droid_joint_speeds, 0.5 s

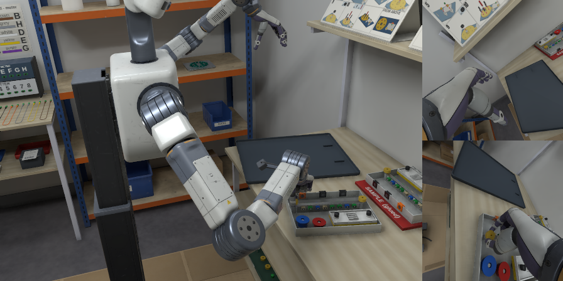R joints 24 45 -42 112 56 -61 -12, 467 -148 53, 1 -1 -100, 56 83 0, 9, tips 15 29 124, 15 63 125, 6 45 63, -10 43 56, -22 41 51. L joints 96 57 -58 103 75 -98 40, 551 297 464, 0 0 -100, -100 0 0, 96, tips 15 12 123, 21 -106 124, 4 -106 125, -13 -107 122, -28 -104 102. Torso joints 764. Base. Camera -9 -1138 814, 19 88 -44, 97 -23 -6

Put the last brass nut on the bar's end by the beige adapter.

[-0.24, -0.17, 0.13, 0.21, -0.86, -0.24, 1.07, 1.00, 0.000, 0.000, 0.000, 0.000, 0.000, 0.000, 0.000, 0.000, 0.000, 0.000, 0.000, 0.000, 0.000, 0.000, 0.000, 0.00, 0.00, 0.00, 0.00, 0.00, 0.00, 0.00, 0.00, 0.000, 0.000, 0.000, 0.000, 0.000, 0.000, 0.000, 0.000, 0.000, 0.000, 0.000, 0.000, 0.000, 0.000, 0.000, 0.000, 0.000, 0.000, 0.000]
